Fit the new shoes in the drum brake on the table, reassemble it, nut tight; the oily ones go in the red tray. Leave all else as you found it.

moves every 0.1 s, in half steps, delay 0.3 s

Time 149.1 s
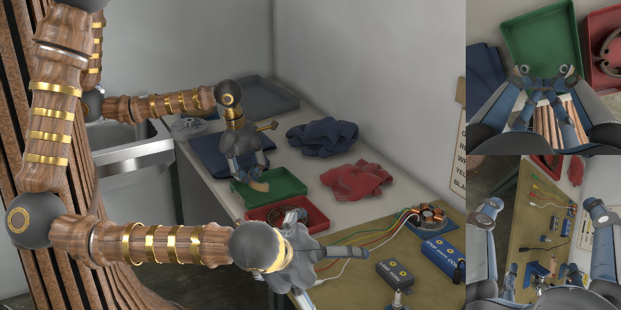C528 R528684475540568561591463482195t500390679i609500679m500609679r391500679e401641464 L500719623517598503580487442013t500516677i515501677m498484678r483500678e383655627

L478468561498516486500
L470460577503518480500
L467454587508520477500
L468452590515522479500
L470452592520522484500
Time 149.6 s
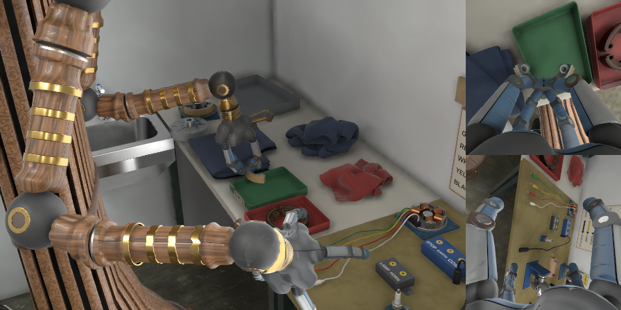C528 R529684475540568561591463482195t500390679i609500679m500609679r391500679e401641464 L496712636526597500571481433012t500516677i515501677m498484678r483500678e374652625

L479456593524520489500e468488513
L486460596524518497500t499488493i483496490m502520488r523503486e490498522
L497466599524518503500
L509474602523518506500
L519482603519518507500
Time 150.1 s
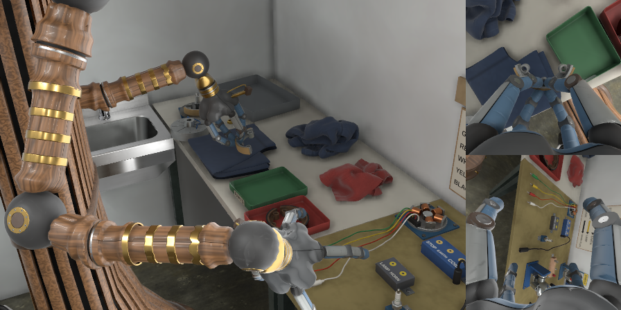C528 R528684475540568561591463482195t500390679i609500679m500609679r391500679e401641464 L490700659539592509555484418012t500516677i515501677m498484678r483499678e363648627

L523486602519518509500
L517490603519518509500
L507492604521520507500
L497494605521520507500t499488493i483495490m503520488r523504485
L487496606521520508500
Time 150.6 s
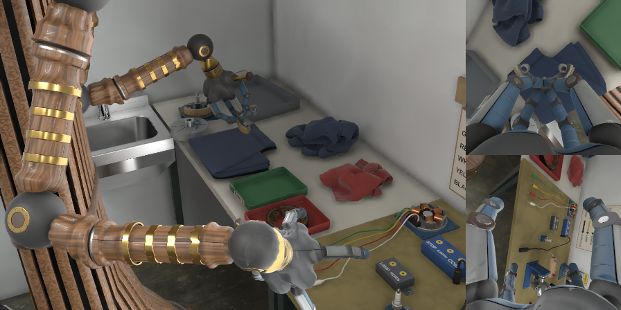C528 R529684475540568561591463482195t500390679i609500679m500609679r391500679e401640464 L494695687536591519539504408012t500516677i515501677m499484678r483500678e377654634

L478498604523520508500
L471500602522520510500t499488493
L466498599520520513500t499488493
L462500598518520513500t499488493r523505485
L457502598511522516500t499488493m504520488
